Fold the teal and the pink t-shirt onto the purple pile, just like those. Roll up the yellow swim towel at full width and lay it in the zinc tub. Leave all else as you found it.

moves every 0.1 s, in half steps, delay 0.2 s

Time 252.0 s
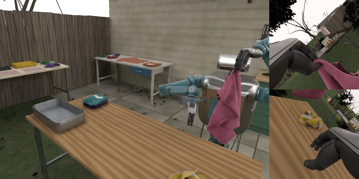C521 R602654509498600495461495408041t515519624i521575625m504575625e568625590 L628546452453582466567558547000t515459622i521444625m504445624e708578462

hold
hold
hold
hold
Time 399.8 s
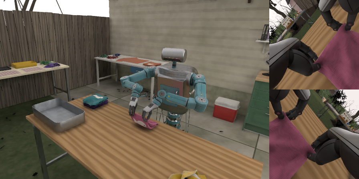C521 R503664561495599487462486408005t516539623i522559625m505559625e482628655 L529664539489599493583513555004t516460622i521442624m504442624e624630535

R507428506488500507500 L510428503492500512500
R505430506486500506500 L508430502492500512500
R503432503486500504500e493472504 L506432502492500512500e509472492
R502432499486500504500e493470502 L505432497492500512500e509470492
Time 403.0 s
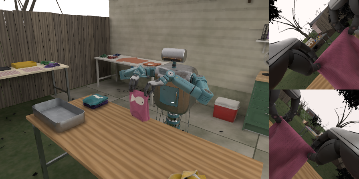C521 R501614554481586454467450420005t516539623i522558625m505559625e481612654 L527614532458587473572550548003t516460622i521442624m504442624e628614531

B500496500
B500490501
B499483501
B498476501
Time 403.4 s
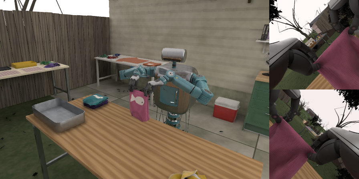C521 R500614555481587454467450420005t516539623i522558625m505559625e479612655 L526614533458587473572550548003t516460622i521442624m504442624e626614532

B497469502
B497463502
B496458502
B496453503
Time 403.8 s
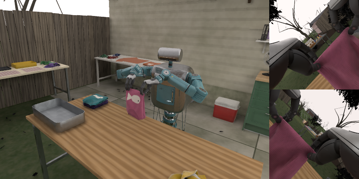C521 R491614564481586454467450420005t516539623i522558625m505559625e470612663 L517614542458587472572550548003t516460622i521442624m504442624e618614541

B496448503
B495443503
B495439503
B495436504
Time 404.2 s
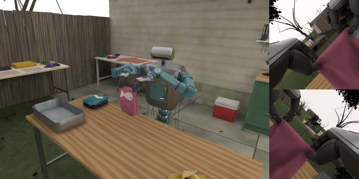C521 R473614581481587453468450420005t516539623i522558625m505559625e454612678 L500614559459587472571550549003t516460622i521442624m504442624e602614558

B495434504
B494432504
B494430504
B494429504
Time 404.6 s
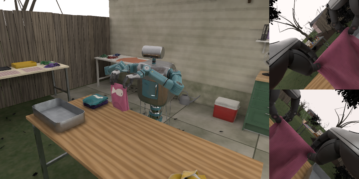C521 R455614598482587453469450419005t516539623i522558625m505559625e433612697 L482614576459587472571550550003t516460622i521442624m504442624e583614578

B494429504
B494430504
B495431504
B495432504
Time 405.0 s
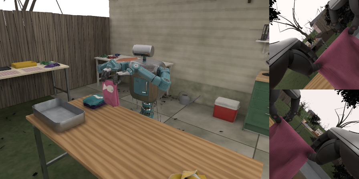C521 R434614618482586453470450419005t516539623i522558625m505559625e410612717 L461614597459587471570550551003t516460622i521442624m504442624e561614600

B495434503
B495438503
B495442503
B495446503
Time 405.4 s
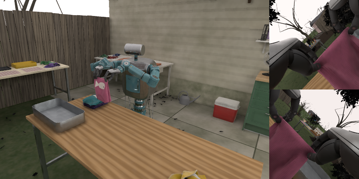C521 R413614637483586453471450419005t516539623i522558625m505559625e388612735 L440614616460587471570550551003t516460622i521442624m504442624e541614620

B496450503
B496455503
B497461502
B497467502
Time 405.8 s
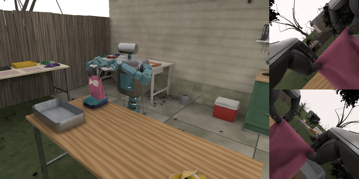C521 R397614651483586453472450418005t516539623i522558625m505559625e371612749 L424614631460587470569550552003t516460622i521442624m504442624e525614635

B498473502
B498479501
B499486501
B499493500
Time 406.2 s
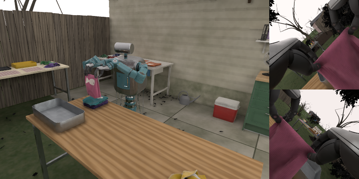C521 R388614659484586452472450418005t516539623i522558625m505559625e362612757 L416614639460587470569550552003t516460622i521442624m504442624e516614644

hold
hold
hold
hold
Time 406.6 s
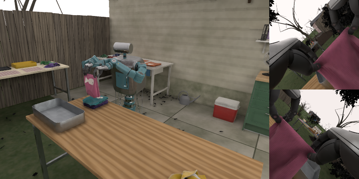C521 R387614660484586453472450418005t516539623i522558625m505559625e361612758 L415614640460587470569550552003t516460622i521442624m504442624e515614645

hold
hold
hold
hold
hold
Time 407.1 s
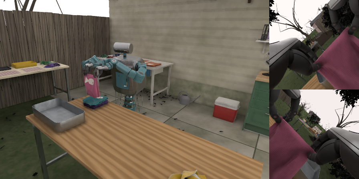C521 R387614660484586453472450418005t516539623i522558625m505559625e361612758 L415614640460587470569550552003t516460622i521442624m504442624e515614645

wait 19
R498500499 L498500499
R493500494 L493500494
R486500485498500501500 L486500485498500501500
R476502474496500501500 L476502474497500503500
R470504468496500501500 L470504468497500503500
R465504464495500503500 L465506463496502505500
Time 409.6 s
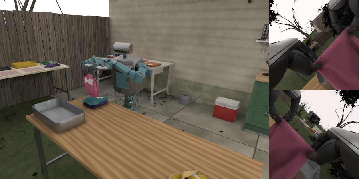C521 R384615657483586451472449419005t516539623i522558625m505559625e361612757 L412614637459586469569551552003t516460622i521442624m504442625e513614645

R463504464493502502500 L466506461496502505500
R467508465 L467508463496500505500
R470510468496500501500 L470510466
R473512471 L473512471
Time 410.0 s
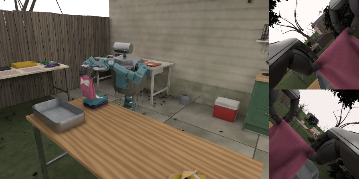C521 R378615650482584449472446421005t516539623i522558625m505559625e362614755 L405615630457584468568554550003t516460622i521442624m504442624e509616646

R476512474498500501500 L476514474498500501500
R480520477e504504493 L480520477
R483530478e504508495 L484530476499500502500
R485542481 L487542480e499516502
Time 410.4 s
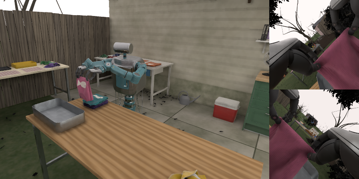C521 R372618644482583448473444421005t516539623i522558625m505559625e363616753 L400618624456583467567555550003t516460622i521442624m504442624e506618647

R488550484 L490550485
R495550494 L497548495
R505544506 L505544506
R515536521 L515536519
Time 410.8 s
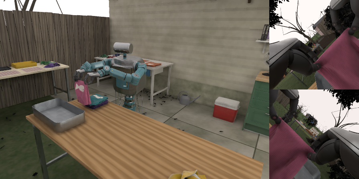C521 R369627640482583447473444422005t516539623i522558625m505559625e364620753 L397627620455583467567556550003t516460622i521442624m504442624e506622648

R522528532 L523528530
R527520537 L527520535
R527514537 L527516537
R527512537 L528512538
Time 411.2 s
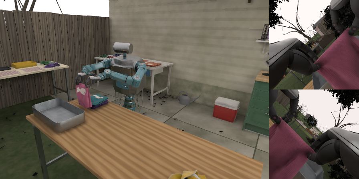C521 R373634645481583447473444422005t516539623i522558625m505559625e363625757 L400634624455583467566556549003t516460622i521442624m504442624e510627648

R527510537e491506522 L528510538e525506499
R527508535e492502521 L527508535
R524504532 L524504532
R518504524 L518502524
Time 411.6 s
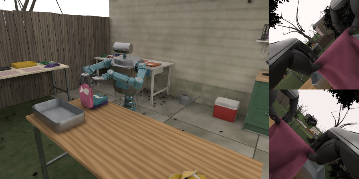C521 R379637652481583447473444422005t516539623i522558625m505559625e361627762 L406637632455583466566556549003t516460622i521442624m504442624e515629648

R511500518 L512500516
R505500510 L506500508
hold
L500500500
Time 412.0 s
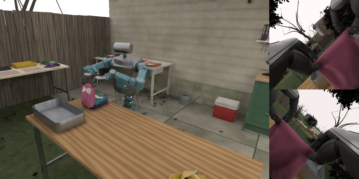C521 R382637657481583447473444422005t516539623i522558625m505559625e361628764 L410637637455583467566556549003t516460622i521442624m504442624e517630648

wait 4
R502500501 L502500501
hold
hold
hold
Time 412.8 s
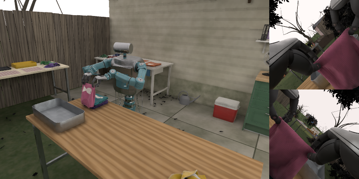C521 R382637657481583447473444422005t516539623i522558625m505559625e361628764 L410637637455583467566556550003t516460622i521442624m504442624e517630648

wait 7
R505502506 L505502506
R509504513 L509504513
R515506521 L517508522
R521510527 L521510527
R524514532 L524514530
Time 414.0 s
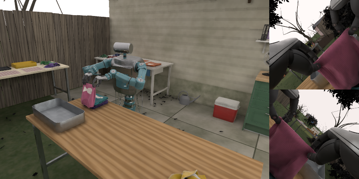C521 R384638660481583447473444422005t516539623i522558625m505559625e361629765 L412638640455583467566556550003t516460622i521442624m504442624e518631648

R525518535 L525518535
R525520535 L525520535e516510503
R526520533 L526522533
R524520532e498510514 L524520532
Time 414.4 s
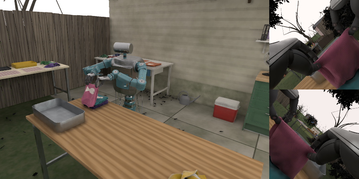C521 R390642668481583447473444422004t516539623i522558625m505559625e361632768 L418642647455583466566556550003t516460622i521442624m504442624e521634648

R524524532e500510515 L524522532
R522524532e502514515 L524524532
R524526532e502518515 L524526530
R524528532e504520514 L523528530
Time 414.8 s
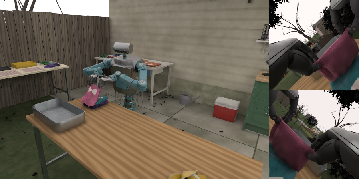C521 R394646674481583447473444422004t516539623i522558625m505559625e361635771 L422646653455583467566556550003t516460622i521442624m504442624e525637650

R521530529e504520514 L521530529
R521530529e506520514 L521532529
R521532527e506522514 L521534527
R520534525e508522515 L519534527
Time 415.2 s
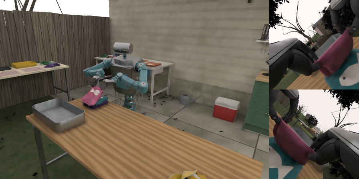C521 R399653680481583447473444422004t516539623i522558625m505559625e361639774 L427653660455583467566556549003t516460622i521442624m504442624e527642651

R516536524e508522517 L518534524
R516538524e508522517 L517536522
R515538521 L515538521
R511536518 L511536518
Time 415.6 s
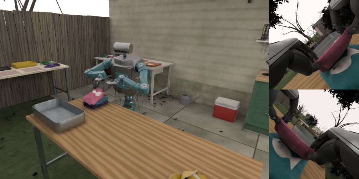C521 R403660685481583447473444422004t516539623i522558625m505559625e363644778 L431660665455583467566556550003t516460622i521442624m504442624e530647654

R510530515 L511532514
R507524511 L507524511
R505516506 L505516506
R501510502 L501508502
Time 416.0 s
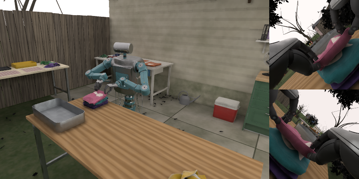C521 R405667688481583447473444422004t516539623i522558625m505559625e365648781 L433667668455583467566556550003t516460622i521442624m504442624e533651657

hold
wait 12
L500502500
R498508499 L501510498
R499518498 L499518496
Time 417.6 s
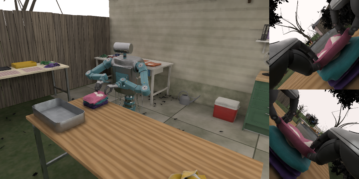C521 R406668688481583447473444422004t516539623i522558625m505559625e365649781 L433668668455583467567556550003t516460622i521442624m504442624e533651657

R499518498 L499516496
R499510498 L499510498
hold
R500502500i499493498
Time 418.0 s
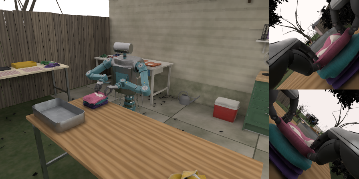C521 R405671688481583447473444422004t516539623i522558625m505559625e366650782 L433671668455583467567556549003t516460622i521442624m504442624e534652658

Rt500505498i499495498m500498499 Lt500496499i500504499m500502500
Rt499498500i499500500m499501500 Lt499504501i500499500m500498500
R500498500502500499500t499492501i500504500m499504500 L500500500501500498500t499509502i500496501m500495501
Ri500504501m500504501 L502498501
R503494503505500497500t499490501i500508501m500507501 L503494503504500495500t500511501i501493501m500493501e494488492
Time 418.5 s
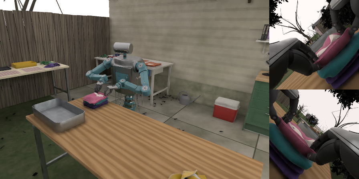C521 R405671688482583448473445421009t516536624i521560625m504560625e366650782 L433671668456583467567555550009t515464624i521440625m504440625e534652658

R506488508509500497500t500496500i500503500m500503500 L507486506507500492500t500504500i501498500m500498500
R508470515519500493500t500494500i500505500m500506500e489474474 L511472512513500485500t500506500i500494500m500495500
R508456521528500491500t500499500i500501500m500501500e484462462 L516458515517500478500t500501500i500499500m500499500
R503450518528500491500t500496500i500504500m500504500e484458462 L514452508518500476500t500504500i500496500m500496500
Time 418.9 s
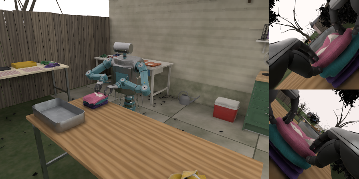C521 R406669689484586452471450419022t515528624i521565625m504565625e365647779 L434669669460586470569551552022t515472624i521435626m504435626e532649656

R497452510523500492500t500498500i500502500m500502500e488460469 L509452498514500481500t500502500i500499500m500498500
R492454506519500493500t500498500i500502500e488460476 L508452494511500484500t500502500i500497500m500497500
R488454505516500494500t500499500m500501500e487460481 L509452490510500486500t500501500
R484452504514500496500e488460486 L508452486510500486500i500499500
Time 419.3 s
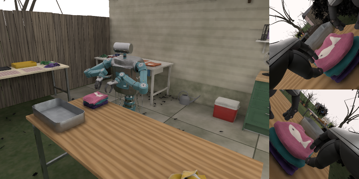C521 R406659693489594469469467411029t515525624i521569625m504569625e362638772 L437660670473594480575534556029t515475624i521432626m504431626e526641651

R482450505512500495500t500499500i500501500 L509452484510500488500t500501500
R484454506509500497500 L511456484507500492500
R484462504507500498500 L510462486504500495500
R487472500 L508472488
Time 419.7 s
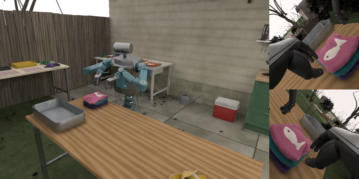C521 R403649694492597478468476408030t515524624i521570626m504570625e359631770 L439649668481597486578523558031t515476624i521430626m504430626e524634648

R489480501 L505480491
L504490495
R498496499 L501496498
hold
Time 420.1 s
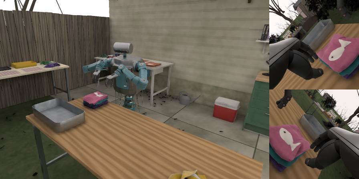C521 R401644695493598480468479408031t515524624i521570626m504570625e358628771 L441644665483598487578521558031t515476624i521430626m504430626e524631647

R500500500
hold
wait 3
R501502490502498499500t501499500i500501500m500501500 L493502496503502497500t500501500i500499500
R500504479507496498500t501497500i500503500m500503500 L484506491504506495500t500502500i500498500m500498500
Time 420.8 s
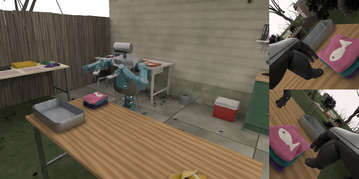C521 R401644695493598480468479408031t515524624i521570626m504570625e358628771 L441644665483598488579521558031t515476624i521430626m504430626e524631647

R500508466509494497500 L474510484504508493500
R500510458511494497500 L468514482507510492500t500502500i500498500
R502514452512492495500t500497500i500503500m500503500 L462518480507512490500t500503500i500498500m500498500
R502518451512492495500i500502500 L461522478508512488500
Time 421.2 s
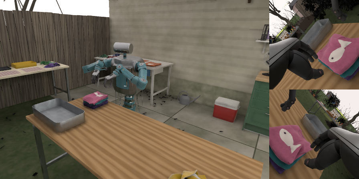C521 R401646688496599487471487405037t515521624i521573626m504573625e360628766 L435646662489599493583514554035t515478624i521428626m504428626e522631647

R502522452511492497500t500496500i500503500m500503500 L464524479507512490500t501503500i500497500m500497500
R500522458511492499500 L468526482505510491500i500498500
R500524465509494498500t500497500i500503500m500503500 L473528486505508491500t500502500i500498500
R498526470507496498500 L476528489504508493500t500502500i500498500m501498500
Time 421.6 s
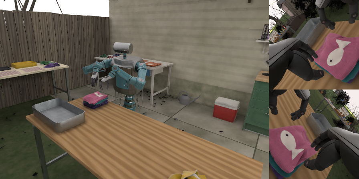C521 R401650679499600495476495403043t515518624i521576626m504576625e363628758 L429651659495600498588505548041t515481624i521425626m504425626e517631648

R500528479505496497500t500498500 L482530490504506495500i500499500
R500528485504496499500 L488532492
R500532494 L493536496e503510503
R499536498 L498540499
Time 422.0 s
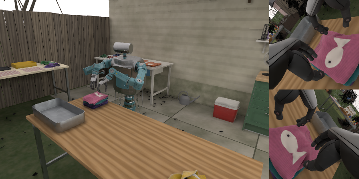C521 R401655675500600500479500402047t515516624i521578626m504578625e365630755 L425657657500600500590500544044t515482624i521424626m504423626e514633649

R498542501e499516512 L500546500500500500500
R499546502e499518512 L500552500
R498544501e500518513 L501546498
R495540503 L502536501
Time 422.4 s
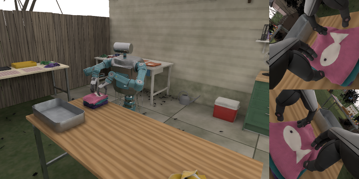C521 R401664674500600500480500402047t515516624i521578626m504578625e365633757 L425667657500600500590500544044t515483624i521424626m505423626e516637650

R489526507 L500520500
R486516511 L500508500
R486508511
R486504511
